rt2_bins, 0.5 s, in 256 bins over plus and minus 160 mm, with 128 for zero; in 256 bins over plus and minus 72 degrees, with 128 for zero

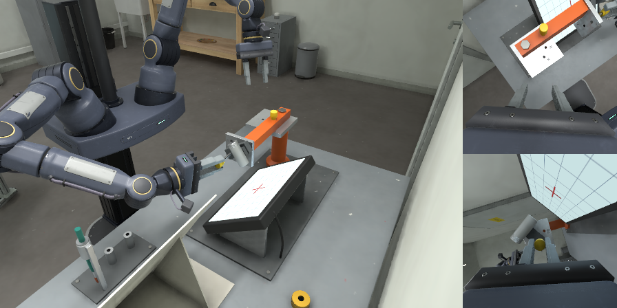R 565 -63 171, 26 96 -7, -20 -2 -98, 21. L 462 259 282, 27 -18 -95, -57 -82 0, 50. Base. Camera 1041 -589 690, -52 64 -57, 78 63 -1

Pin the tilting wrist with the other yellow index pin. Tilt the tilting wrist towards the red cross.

0 128 130 129 128 127 128 254 128 128 128 128 128 128 139 128 128 128
